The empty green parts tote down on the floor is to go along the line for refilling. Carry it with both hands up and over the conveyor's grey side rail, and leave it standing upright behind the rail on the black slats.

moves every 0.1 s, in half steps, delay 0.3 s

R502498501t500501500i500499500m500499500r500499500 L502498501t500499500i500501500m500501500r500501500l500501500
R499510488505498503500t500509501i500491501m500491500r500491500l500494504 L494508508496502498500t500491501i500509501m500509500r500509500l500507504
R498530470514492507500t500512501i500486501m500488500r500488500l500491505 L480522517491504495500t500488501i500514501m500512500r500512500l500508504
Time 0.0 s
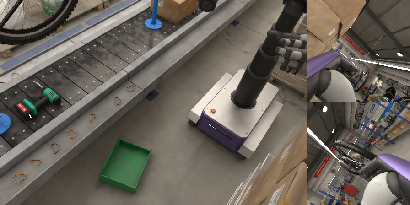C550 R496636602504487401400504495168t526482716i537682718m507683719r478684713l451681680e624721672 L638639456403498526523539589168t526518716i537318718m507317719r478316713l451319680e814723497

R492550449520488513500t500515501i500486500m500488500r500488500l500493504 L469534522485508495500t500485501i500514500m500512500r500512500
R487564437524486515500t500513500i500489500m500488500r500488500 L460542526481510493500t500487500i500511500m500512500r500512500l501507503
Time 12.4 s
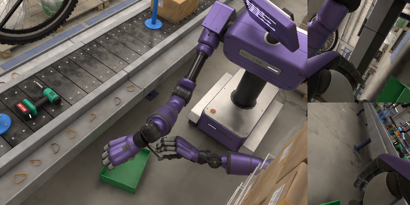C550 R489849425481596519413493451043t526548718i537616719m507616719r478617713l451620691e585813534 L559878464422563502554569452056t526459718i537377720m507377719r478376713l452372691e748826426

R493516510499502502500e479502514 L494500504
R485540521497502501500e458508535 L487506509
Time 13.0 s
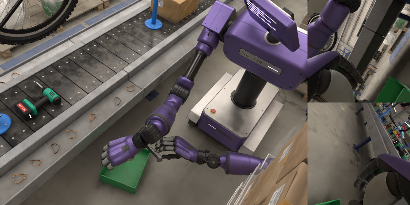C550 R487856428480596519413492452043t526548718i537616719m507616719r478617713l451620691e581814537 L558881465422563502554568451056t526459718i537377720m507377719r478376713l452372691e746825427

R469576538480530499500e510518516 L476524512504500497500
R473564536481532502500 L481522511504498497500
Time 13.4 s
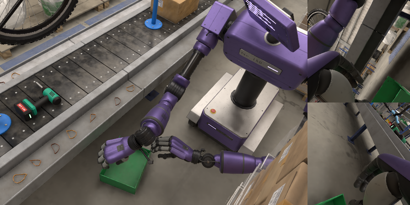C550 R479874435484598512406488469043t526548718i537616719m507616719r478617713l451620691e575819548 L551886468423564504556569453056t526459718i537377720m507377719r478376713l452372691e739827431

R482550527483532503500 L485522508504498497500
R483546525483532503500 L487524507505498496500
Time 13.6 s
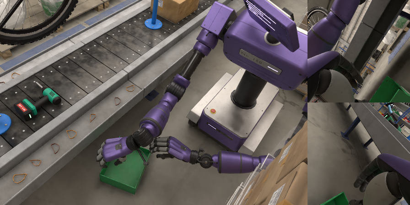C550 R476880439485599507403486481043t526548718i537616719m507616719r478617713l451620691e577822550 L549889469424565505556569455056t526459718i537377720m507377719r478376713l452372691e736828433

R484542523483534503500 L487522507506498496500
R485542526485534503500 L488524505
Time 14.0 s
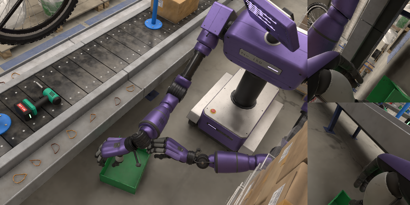C550 R472890443485599496401485507043t526548718i537616719m507616719r478617713l451620691e580824551 L546894471425566507558570458056t526459718i537377720m507377719r478376713l452372691e731829437

R475568528487524503500 L481558506504498497500
R471582530495514502500 L480580508
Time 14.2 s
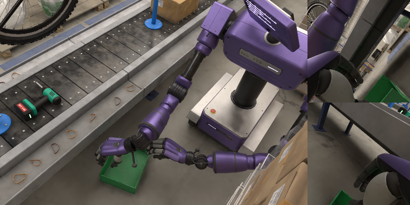C550 R470895445483598492403485521043t526548718i537616719m507616719r478617713l451620691e581824550 L545897472426566508558570459056t526459718i537377720m507377719r478376713l452372691e729829439

R476586526 L483586507
R486574518 L489578508e426496566
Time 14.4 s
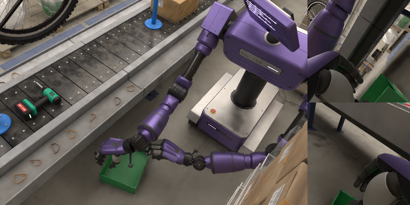C550 R467901448482597487406487532043t526548718i537616719m507616719r478617713l451620691e581824550 L543902473426567510559571460056t526459718i537377720m507377719r478376713l452372691e726830442

R495554509 L491554504497496496500e436486546
R501540507 L493536501e447482534
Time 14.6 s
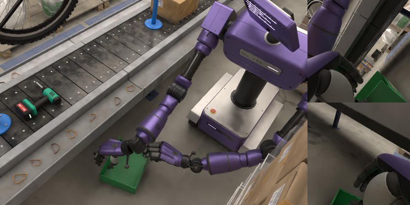C550 R463911451481597487408487536043t526548718i537616719m507616719r478617713l451620691e580822549 L540911473426566511558571460056t526459718i537377720m507377719r478376713l452372691e720830449

R503520504 L497518501e465486520
R505504503
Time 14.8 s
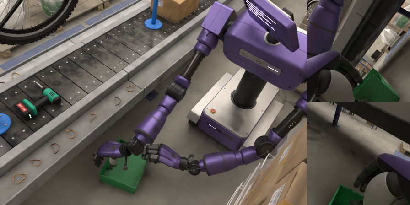C550 R462918452481597487408487536043t526548718i537616719m507616719r478617713l451620691e578821548 L539919474425565511557572461056t526459718i537377720m507377719r478376713l452372691e713831455

L502496501
hold
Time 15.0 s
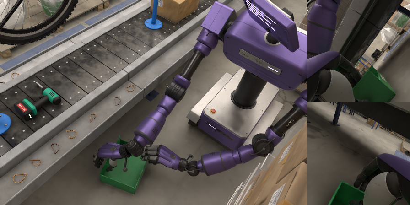C550 R462923452481597487408487536043t526548718i537616719m507616719r478617713l451620691e577819546 L539923474426566510558572461056t526459718i537377720m507377719r478376713l452372691e708829459

hold
hold
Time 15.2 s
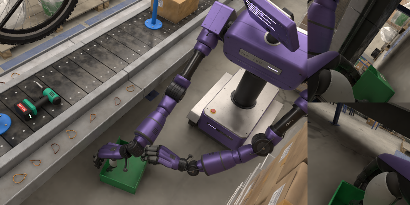C550 R462923452480597487408486536043t526548718i537616719m507616719r478617713l451620691e577818546 L538923474426567510559571461056t526459718i537377720m507377719r478376713l452372691e707829459

hold
L503496499
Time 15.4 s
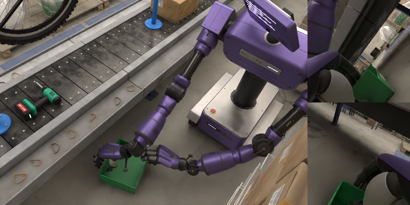C550 R462923452480597487408486536043t526548718i537616719m507616719r478617713l451620691e577819546 L539923474427567509560570461056t526459718i537377720m507377719r478376713l452372691e708829458

hold
hold
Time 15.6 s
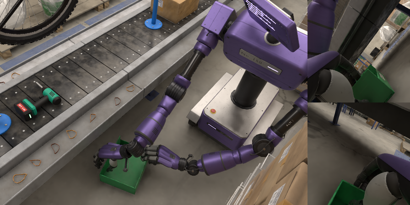C550 R462923452481597487408486536043t526548718i537616719m507616719r478617713l451620691e577819546 L539923474427568509560570461056t526459718i537377720m507377719r478376713l452372691e708829458

R501494503
hold
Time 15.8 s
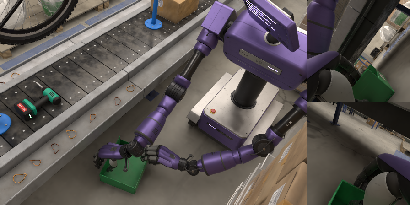C550 R462923452481597487408486536043t526548718i537616719m507616719r478617713l451620691e577819546 L539923474427568509560570461056t526459718i537377720m507377719r478376713l452372691e708829458

Rt500506500i500495500m500495500r500495500l500494500 Lt500494500i500506500m500505500r500505500l500505500
hold
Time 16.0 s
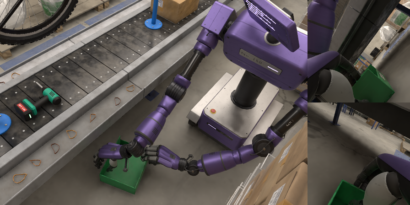C550 R462923452481597487408486536043t526548718i537616719m507616719r478617713l451620691e577819546 L539923474427568509560570461056t526459718i537377720m507377719r478376713l452372691e708829458

Rt500506500i500495500m500495500r500495500l501494500 Li500506500m500506500r500505500l500505500
Rt500505500i500495500m500495500r500495500l501494500 Lt500496500i500506500m500506500r500505500l500505500
